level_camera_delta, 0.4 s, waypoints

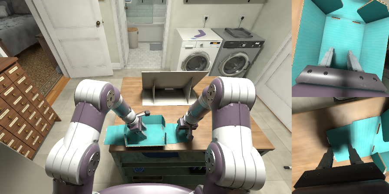R 214 683 419, -8 98 16, -100 -7 -3, 47. L -13 683 413, 44 90 2, 3 0 -100, 44. Base. Camera 1562, 0 69 72, 100 0 0

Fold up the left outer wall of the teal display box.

R487465499499499523497 L502511499500500500499 B500500500
